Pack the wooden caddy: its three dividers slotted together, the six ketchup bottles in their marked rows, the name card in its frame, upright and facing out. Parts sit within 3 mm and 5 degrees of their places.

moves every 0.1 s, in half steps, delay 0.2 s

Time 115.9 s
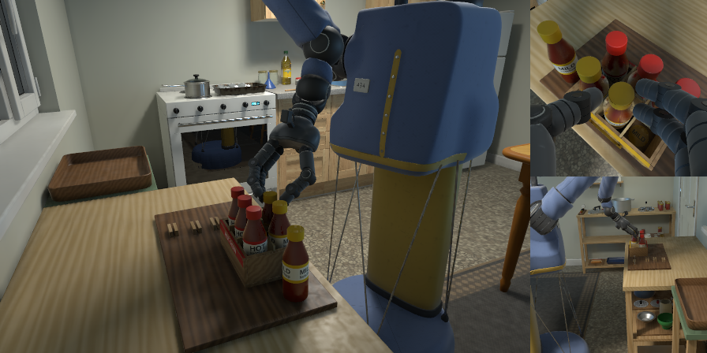C521 R504573419463572441415500553035t500471677i515528678m485528678e484425511

R505442497500494500500e471478569
R508442484498490500500e469484567
R512452466500486500500e465498552
R518476446500486500500e464518523
R524498428500484500500e468534493
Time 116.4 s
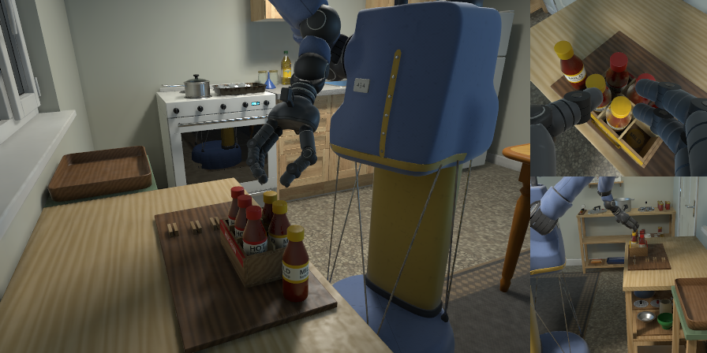C521 R505561418466572439413500549035t500471677i515528678m485528678e483419521

R527516417500484500500e471546474
R528518413498486500500e473548465
R527520424498486500500e474548467
R523518435498488500500
R517514453498492500500
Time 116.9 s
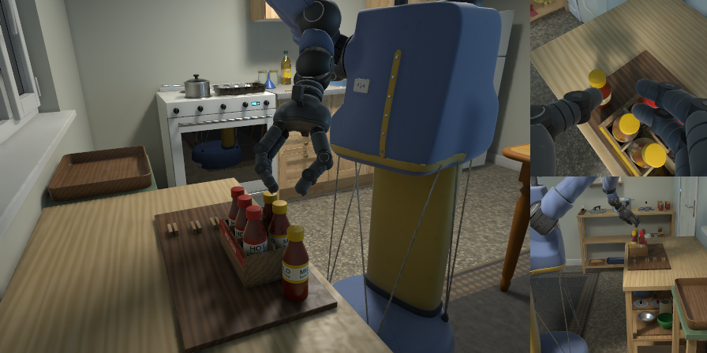C521 R510560398475572436407500536035t500471677i515528678m485528678e482424515

R514510472498494500500
R509504486
hold
hold
hold
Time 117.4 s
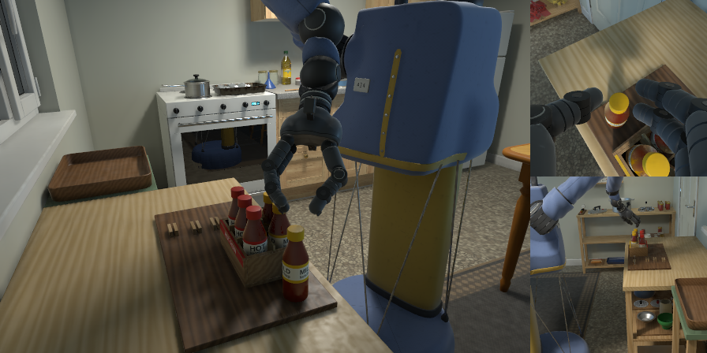C521 R514563387479572433404500530035t500471677i515528678m485528678e482430508

R501510498
R501520494
R498534490
R498544490
R499542494e475536492
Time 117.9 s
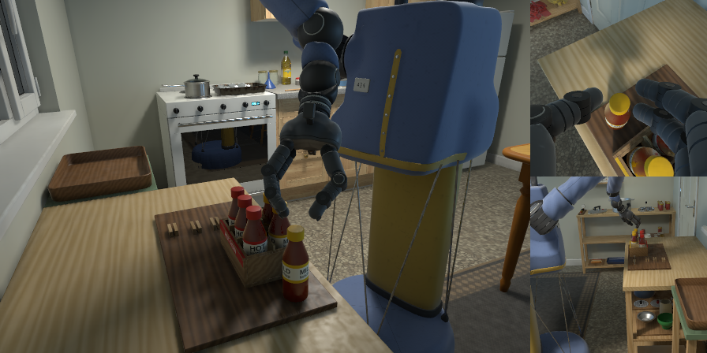C521 R513567385479572433404500530035t500471677i515528678m485528678e480433506

R501536498e478530495
R504524499e478524501
R504514501
hold
hold
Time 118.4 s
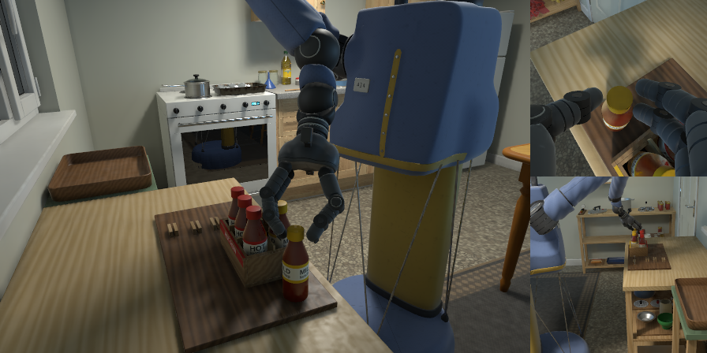C521 R513575385479571433404500530035t500471677i515528678m485528678e480438502

hold
Rt500506500i500496501m500495500
hold
Rt500506500i500495500m500495500
Rt500506500i500494500m500495500
Rt500501500i500494500m500495500
Rt500502499i500499499m500499499
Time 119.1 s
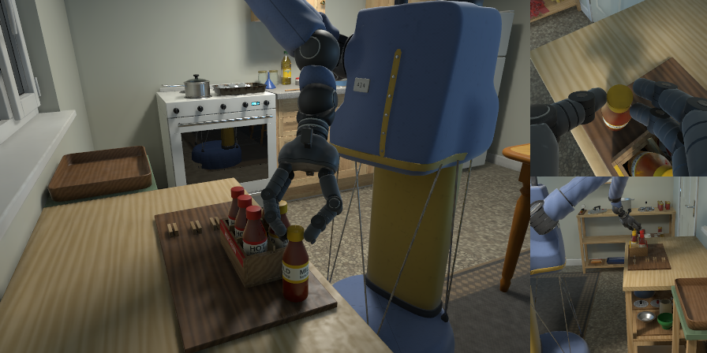C521 R513575385479571433404500530025t500476677i515524679m485524678e479438502

Rt500507497i500497498m500497498
R504502499t500512496i500494498m500494498
Rt500514495i500491497m500491497
hold
Ri500490497m500490497
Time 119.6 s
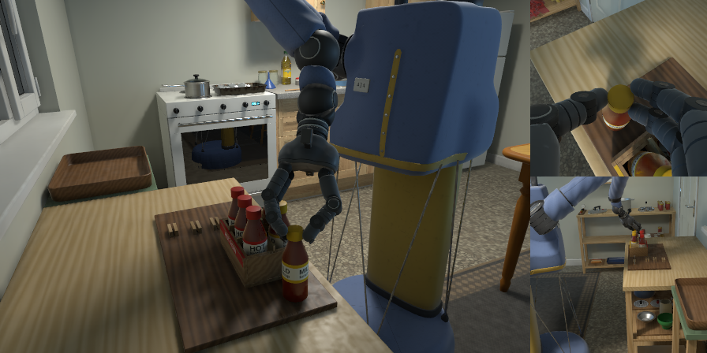C521 R513575385479571433404500530021t500479677i515522678m485522678e479438502

hold
hold
R502488501
R501472504
R502448510500504500500
R501428514500506500500
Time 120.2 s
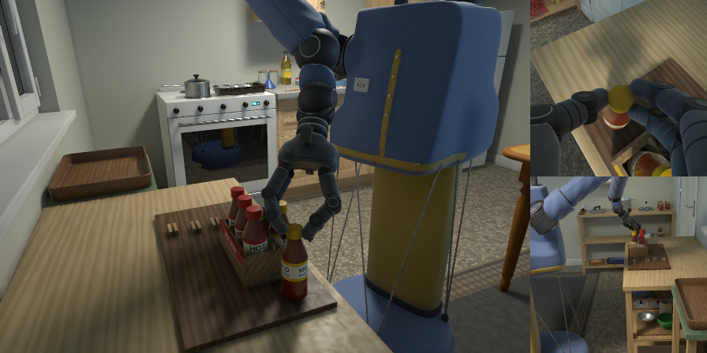C521 R512573385479571433404500530020t500479677i515522678m485522678e479436503

R500412516500506500500e501450557
R498404519500506500500e505446563
R499400521500508500500e506446567
R497402521500508500500
R494412528500508502500
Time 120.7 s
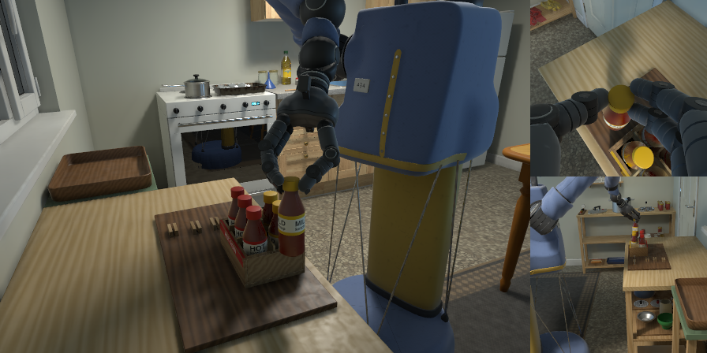C521 R511552390476571434406500535020t500479677i515522678m485522678e484424513

R491428539500508500500
R487446557500508500500e483472576
R480468573502508500500e479478577
R477484586502508500500e468488582
R477494592500508500500e463496585
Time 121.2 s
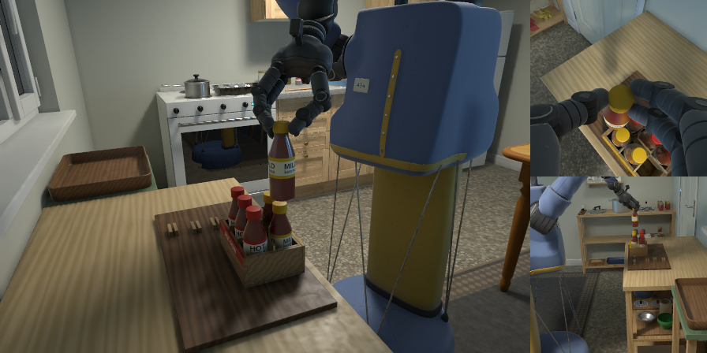C521 R507531404471571436409500542020t500479677i515522678m485522678e487408534

R475500592500508502500e462500583
R479508585502508501500e464506572
R483526568502508500500e464514548
R489546548502508500500e465522517
R496562526502508500500e467532483
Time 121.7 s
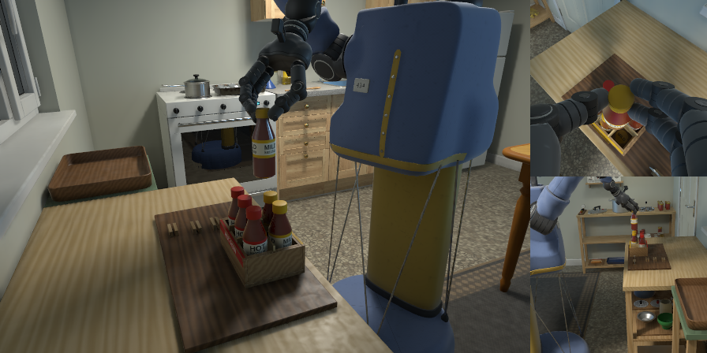C521 R500532426467571438412500548020t500479677i515522678m485522678e484405549

R500566510500506502500e469536466
R503552503500504502500e473534472
R505534503500504500500e474528486
R507516502500502500500e476522502
hold
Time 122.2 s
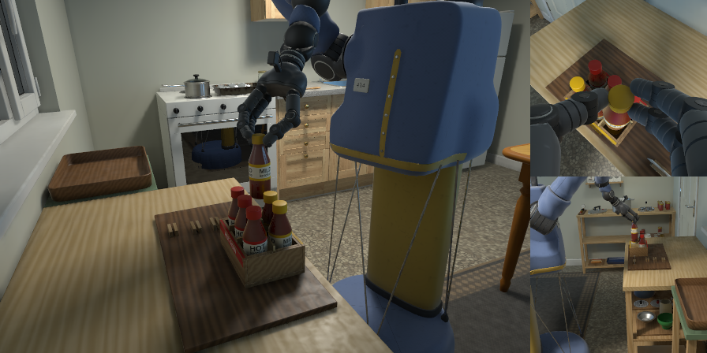C521 R498547431463572441415500553020t500479677i515522678m485522678e482409542

R504500499
hold
hold
hold
R504504499
R504512499502500501500
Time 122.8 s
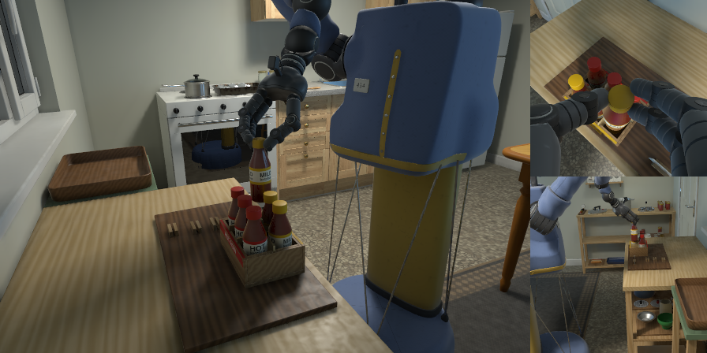C521 R498548431463572441415500553020t500479677i515522678m485522678e482410540

R506524499504500501500
R506536499504500501500
R504550499e466540477
R504562499e462548472
R504564501e460552471
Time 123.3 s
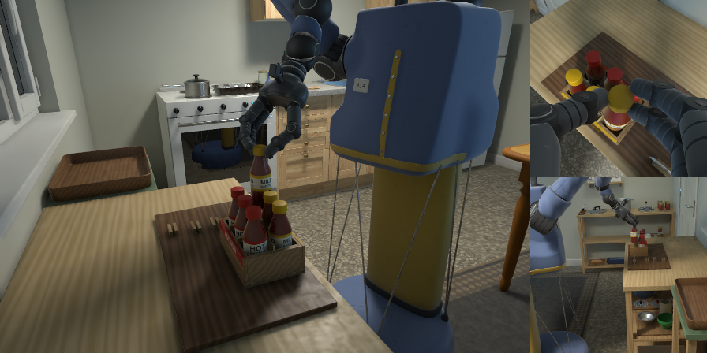C521 R499553431463573442415499553020t500479677i515522678m485522678e481413536

R504562501e459552475
R504550501e461548483
R506538501e465540492
R504524501e468530504
R504512499
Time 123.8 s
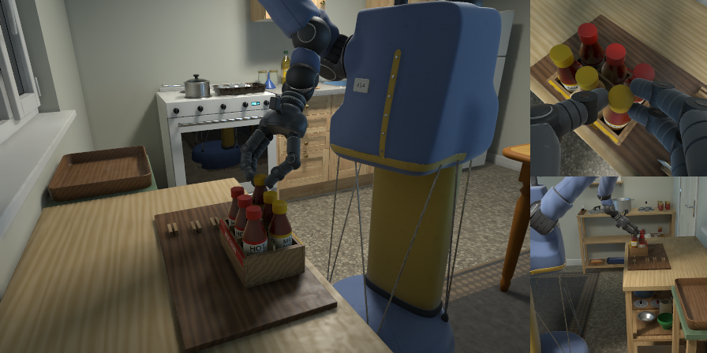C521 R499570431463573443415499553020t500479677i515522678m485522678e478422523

R504504499
hold
hold
hold
hold
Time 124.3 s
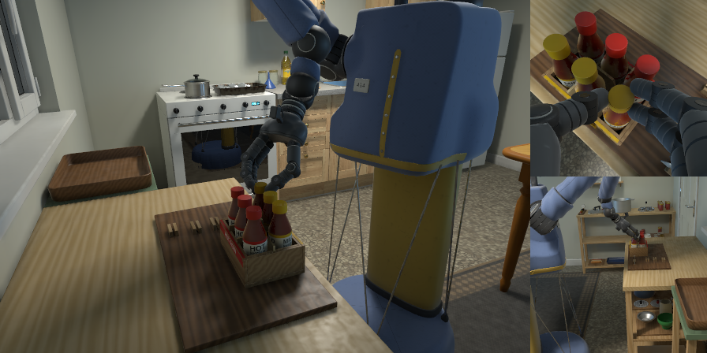C521 R499573431463573443415499553020t500479677i515522678m485522678e477425520

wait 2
R504502499t500506498i500495498m500495498
Rt500501500i500499500m500499500
Rt500498500i500502500m500502500
Rt500497500i500503500m500503500
Rt500496500i500504500m500504500
Rt500494500i500505500m500506500
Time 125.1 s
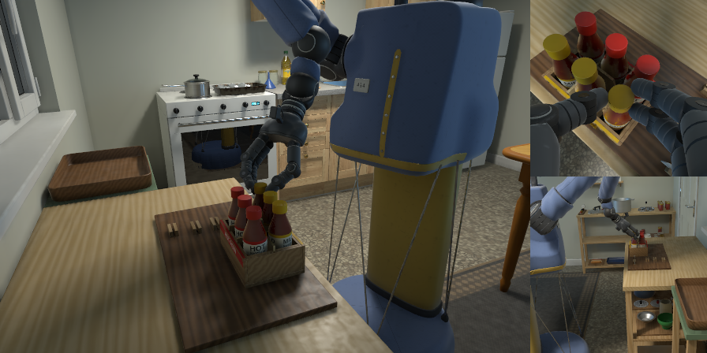C521 R499573431463573443415499553025t500477677i515524678m485524678e477425520

Rm500506500
Ri500502500m500502500
Rm500499500
hold
hold
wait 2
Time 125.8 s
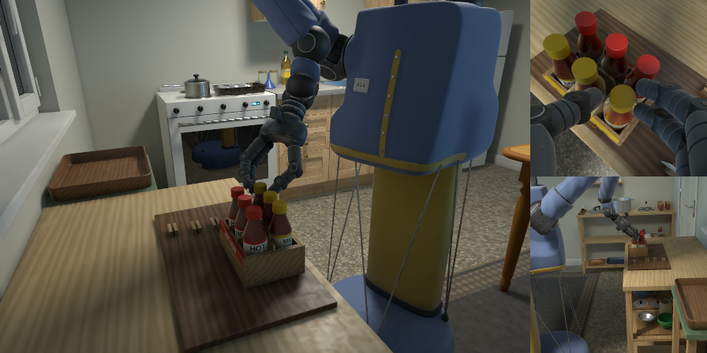C521 R499574431463573443415499553035t500471677i515528678m485528678e477425520

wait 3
R505492503501502498500t500492500i500507500m500508500
R503480505503504497500t500483500i500516500m500516500
R501466512505510495500t500481500i500519500m500519500
R496458519508514490500
R492462529511520485500e478478573
R490470537512524481500e478482571
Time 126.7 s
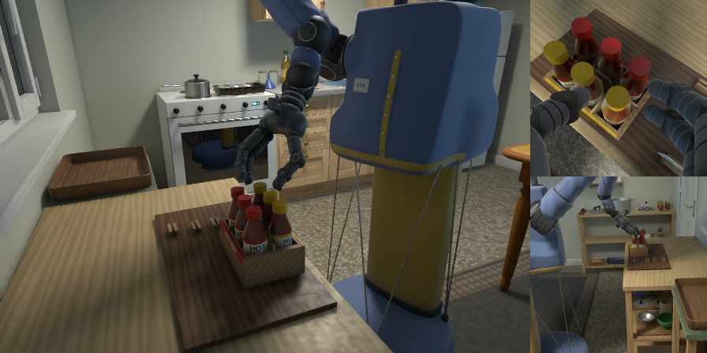C521 R498567434463577448419501559071t500452677i515546679m485546678e478419527

R490486544514526480500e472494564
R488502546514526480500e464508554
R487516548514526480500e456520548
R485522549514526480500e453524544
R486526553516526480500e453530544
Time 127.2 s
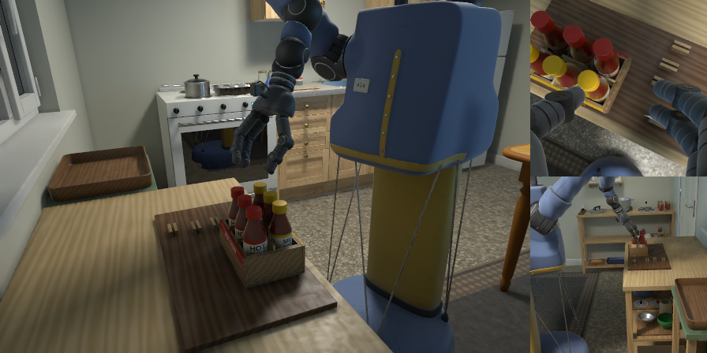C521 R494564445467587464434506575075t500450677i515548678m485548678e477415538

R485526551514526480500e451532545
R486530546514526482500
R487536540514526482500
R490544533514526480500
R492550527514526480500
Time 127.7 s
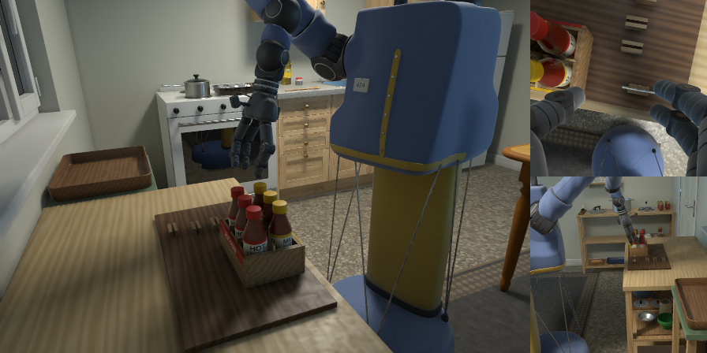C521 R489573461479597485458505591075t500450677i515548678m485548678e467422546

R494550520512524483500e441570510
R497546515513520485500e435582513
R498534511508514490500e448566517
R501522506505508495500
R504510501503504497500
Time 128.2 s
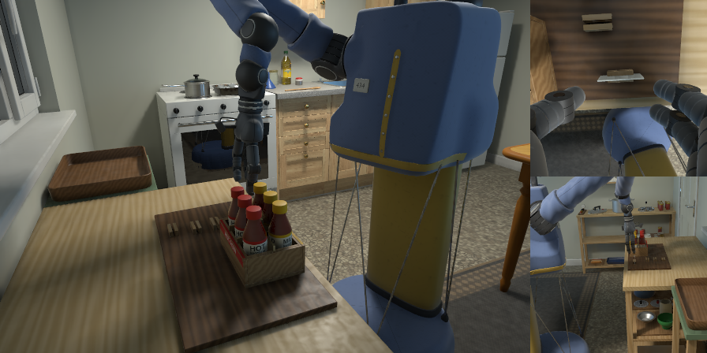C521 R487585466493600498477500597075t500450677i515548678m485548678e456434547

hold
R502500500
hold
hold
hold
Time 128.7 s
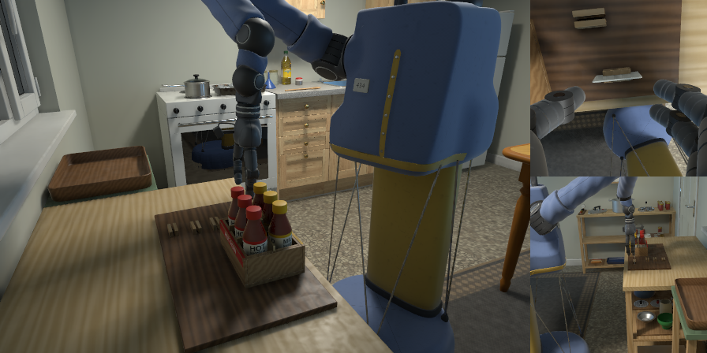C521 R487586467495600500480499598075t500450677i515548678m485548678e454438547

R502508500
R501518498
R501532498
R500540498
R500538498498500500500
R504530499
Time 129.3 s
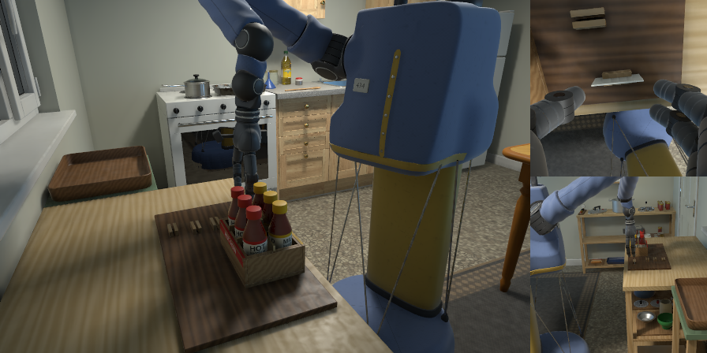C521 R487590467495600500480499598075t500450677i515548678m485548678e453441545

R504520499
R504510499500500500500e489514507
R504504499e492508510
hold
hold
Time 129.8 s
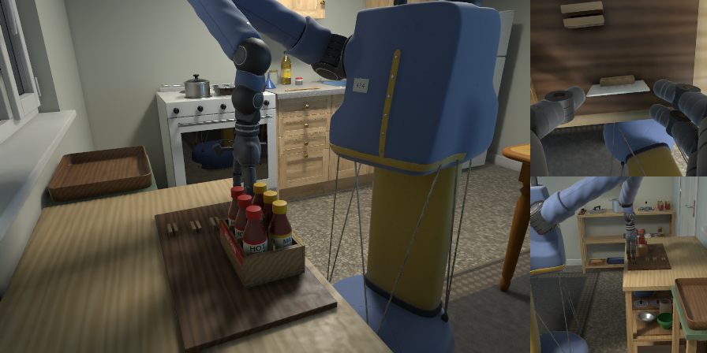C521 R487597466495600499480500598075t500450677i515548678m485548678e450446542

hold
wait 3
R502500500t500505500i500495500m500495500
hold
Rt500505500i500495500m500495500
Rt500501500i500499500m500499500
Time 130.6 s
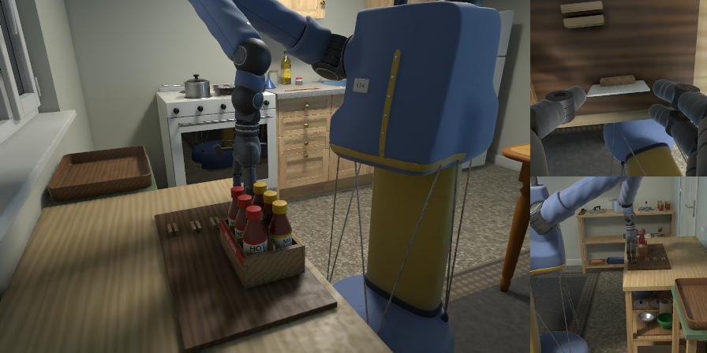C521 R487597466495600499480500598071t500453677i515546678m485546678e451445542

Rt500504499i500497499m500498499
Rt500507499i500495499m500496499
Rt500508498i500493499m500494499
Rt500507499m500496500
Rt500508499i500491499m500496500
Ri500490499m500497500
Rt500507499i500491499
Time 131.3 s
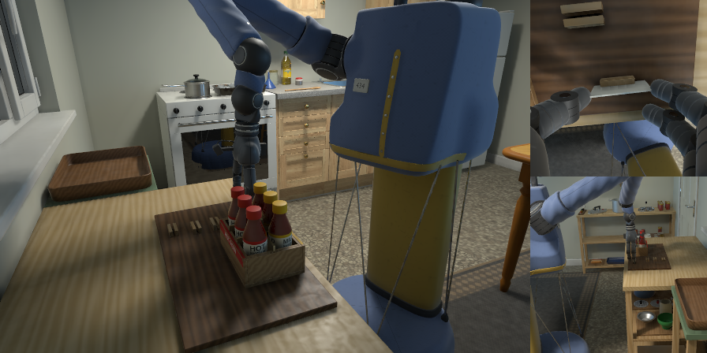C521 R487597466495600499480500598061t500458676i515545678m485539677e451445542

Rt500505499i500492499
Rt500504499i500493499m500501500
R504494499t500503500m500502501
R504480499t500503500i500494500m500503501
R504456499m500502500
R504432499i500493500
R506412499i500493499e512456551
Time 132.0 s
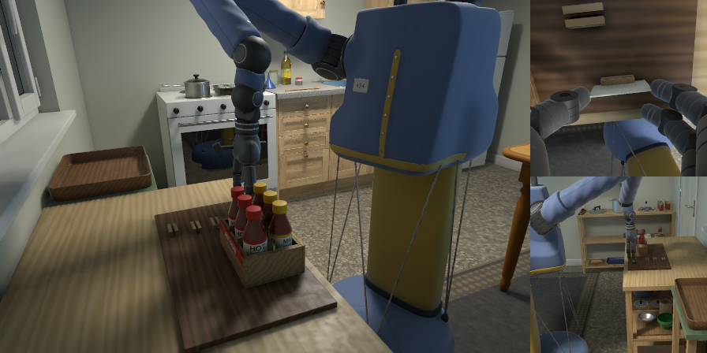C521 R487594467495600500480499598062t500457677i515545678m485538678e452442545

R505402497t500505499i500492499m500499500e519450553
R511408487500500502500e521456538
R522426470499500504500t500506499e525464510
R535452450498502509500i500493499e528474473
R549474431497502513500t500505499e534482436
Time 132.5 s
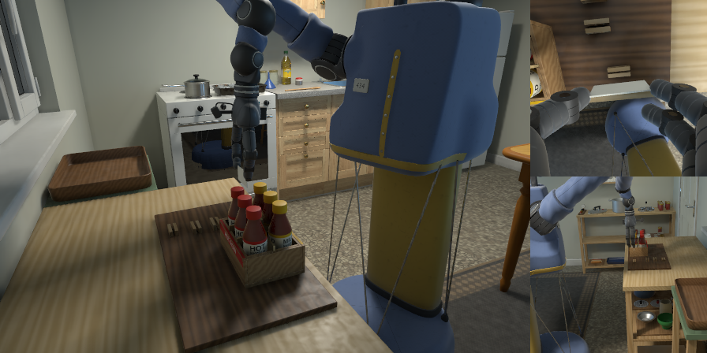C521 R487572466494600499479500598061t500457677i515544679m485538678e458430552

R558490418495500515500e541488414
R563498413494500516500i500494499e547494406
R565500410492502518500t500504500e553496405
R565500412492502518500e560500405
R562504415494500516500i500492499e559506410
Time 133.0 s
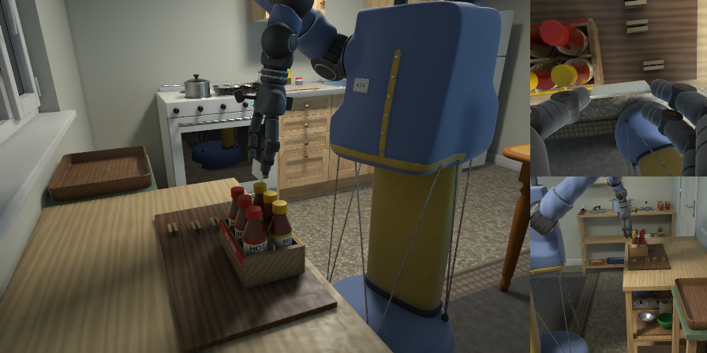C521 R500565447483598495480501598061t500457676i515544679m485538678e473422531

R555514423493500514500e554512417
R545534438493500512500i500494499
R531558458496500509500
R517576477497500505500m500501500
R506584492
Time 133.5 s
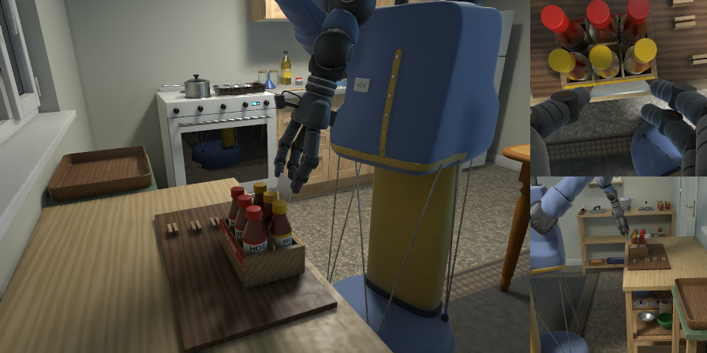C521 R516570424468594490481504598061t500457677i515544678m485537678e494425500

R502574501e475550475
R502550501i500493499
R504530501
hold
Rt500505499
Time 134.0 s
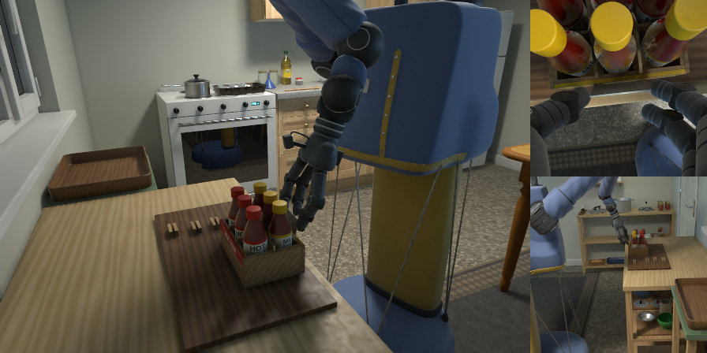C521 R517588422467594490481504598062t500457677i515544678m485538678e493436491

hold
hold
hold
R502506501495498505500
R503510503491496506500
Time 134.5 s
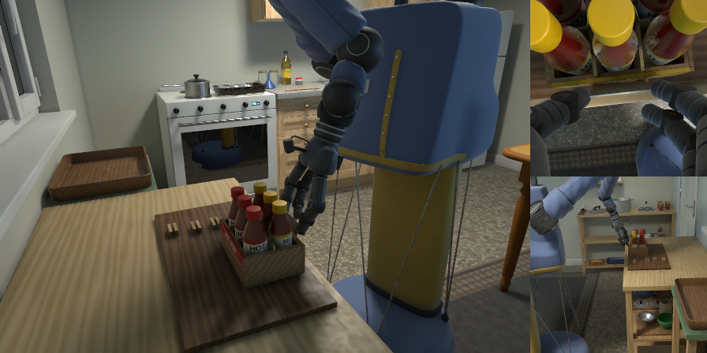C521 R517588422467594489481505598061t500457677i515544678m485538678e493436491

R503508503493496504500
R500506502494498501500
R500506500
R500508500
R502506501
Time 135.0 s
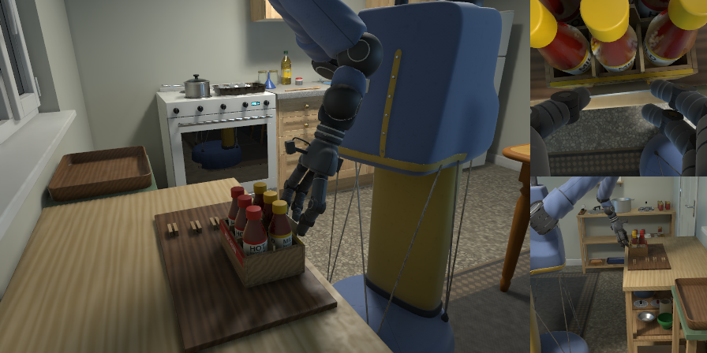C521 R516590423465592483479510597061t500457677i515544678m485538678e493436491

R502504501
R502502500502500501500
R503504497506502501500
R505504497507504502500
R505504495505502503500
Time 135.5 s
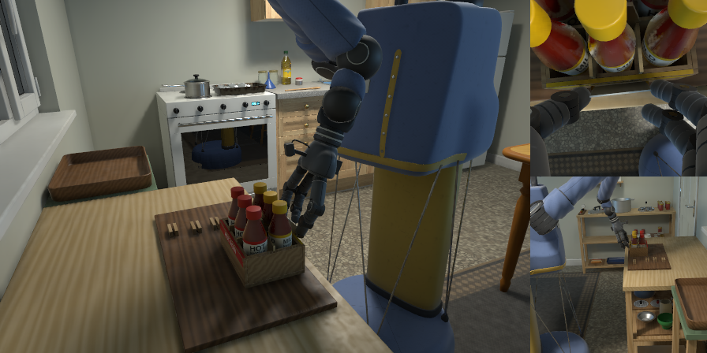C521 R516591423465592485479508598061t500457677i515544678m485538678e493437489

hold
R502502500502500501500
hold
hold
hold
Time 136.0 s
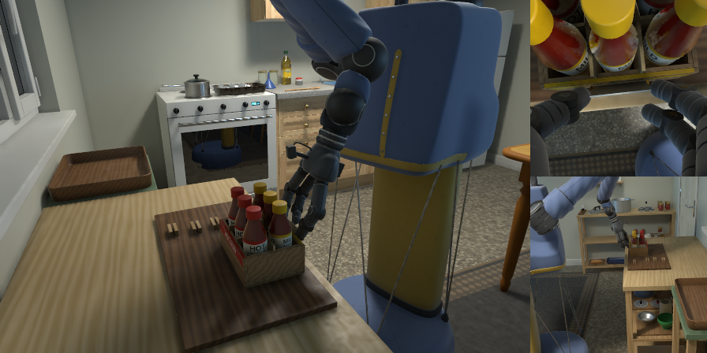C521 R516592422463592488480504598061t500457677i515544678m485538678e496438487

hold
Rt500502500i500496500
Rt500501500i500499500
Rt500498500i500502500m500502500
Rt500497500i500503500m500503500
Rt500496500i500503500m500504500
hold
Ri500499500m500505500
hold
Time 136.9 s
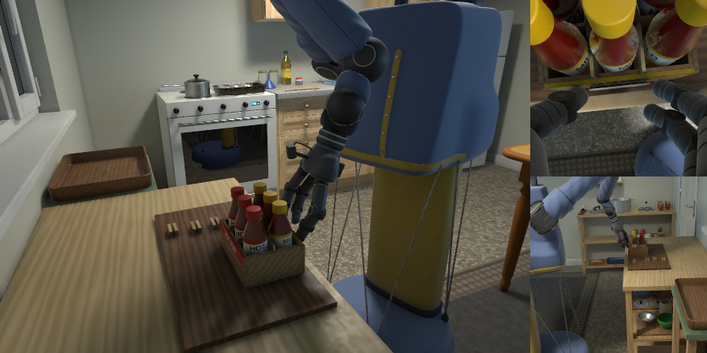C521 R516592422463592488480504598068t500454677i515547678m485541678e496438487

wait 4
R502502500
hold
hold
R506498501t500496500i500504500m500505501
R513492503t500485500i500512500m500513501
R524482507499500502500t500479500i500520500m500521501
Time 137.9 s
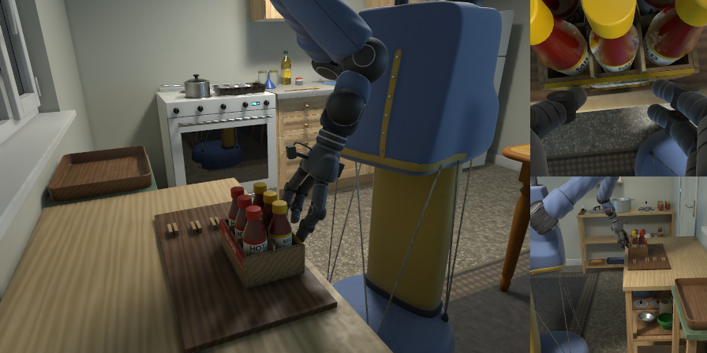C521 R516592422463592488480504598071t500452677i515547678m485545678e496438487

R533474510499498504500t500480500i500520500m500520500
R543462514499496506500e523470511
R547452515500494508500i500506499m500506499e534460512
R552444518501492512500
R552440518501492512500
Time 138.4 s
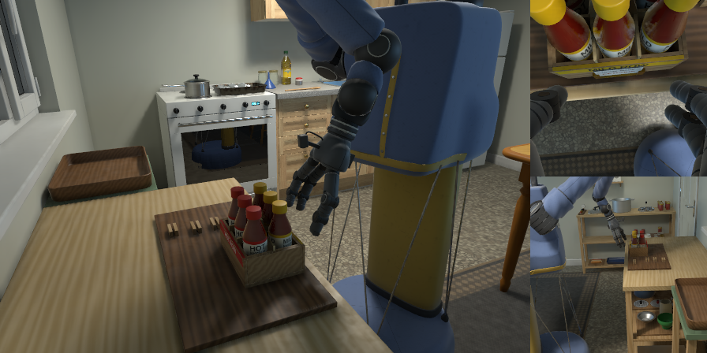C521 R524584425460591486478505597118t500428677i515569679m485569679e505430488

R553436516501490514500
R551436516499490515500
R547444515499492513500
R540452513501492512500e515480513
R529468509502494510500e493498504
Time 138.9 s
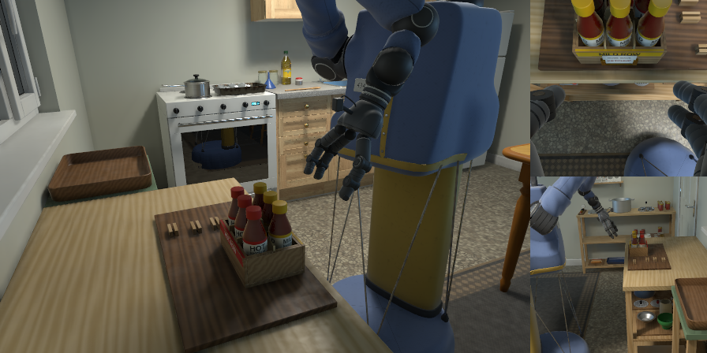C521 R536568430451585482469502595120t500428677i515570678m485570678e519419490

R517482504e478506503
R509492502500500502500e474506504
Re477506506
hold
hold
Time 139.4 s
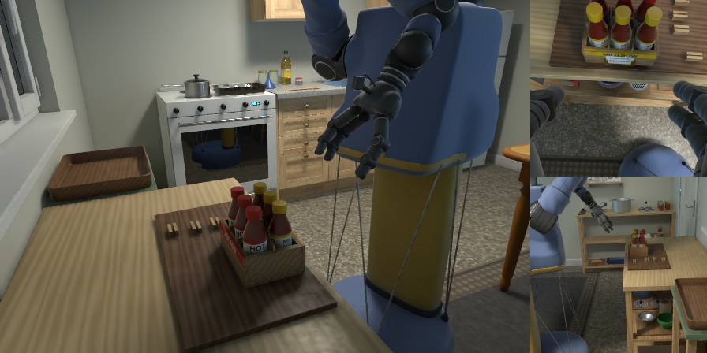C521 R542560432447582480465500594120t500428677i515570678m485570678e524416490

hold
hold
hold
hold
hold
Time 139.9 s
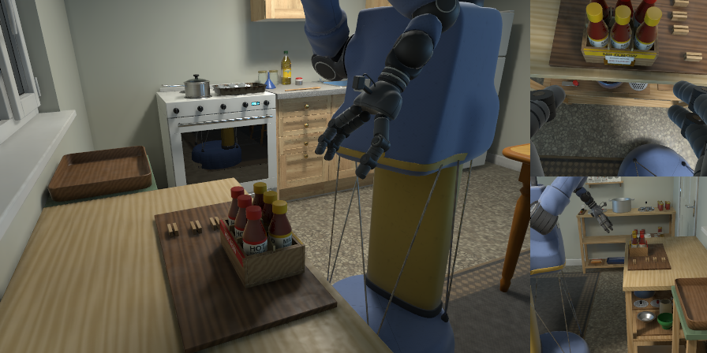C521 R542560432446582480465500594120t500428677i515570678m485570678e524416490

hold
hold
hold
hold
hold
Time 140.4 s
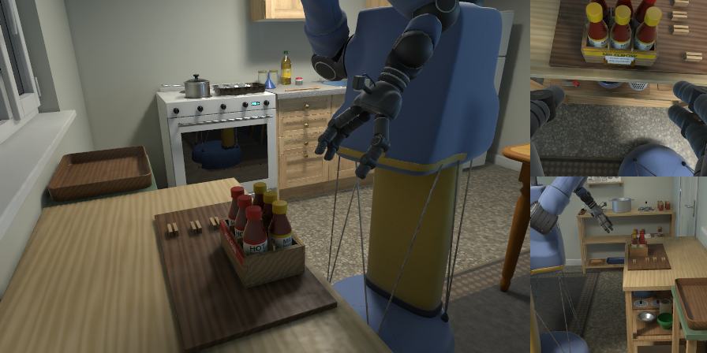C521 R542560432446582480465500594120t500428677i515570678m485570678e524416490

done
